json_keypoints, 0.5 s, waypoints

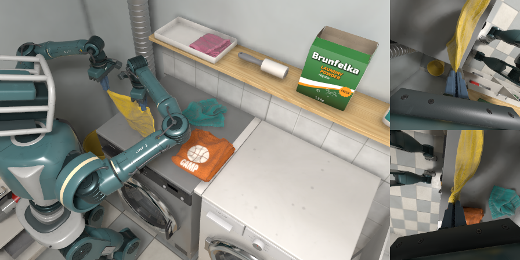R 445 -56 1124, 0 -1 -100, 91 42 0, 4. L 435 169 1119, 0 0 -100, -98 -21 0, 2. Base. Camera -145 -765 1998, 53 40 -75, 61 -79 1
{"right": {"points": [444.7, -55.3, 1244.1, 434.1, -60.8, 1124.1, 455.6, -50.9, 1124.0]}, "left": {"points": [434.9, 168.7, 1239.2, 424.5, 166.7, 1119.2, 446.3, 171.4, 1119.3]}, "base": [0.0, 0.0, 0.000]}

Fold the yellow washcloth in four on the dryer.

{"right": {"points": [406.1, -55.4, 1289.2, 393.9, -58.9, 1169.3, 417.3, -54.7, 1169.2]}, "left": {"points": [396.1, 168.8, 1282.9, 384.3, 168.4, 1162.9, 407.6, 169.9, 1162.9]}, "base": [0.1, 0.1, 0.000]}
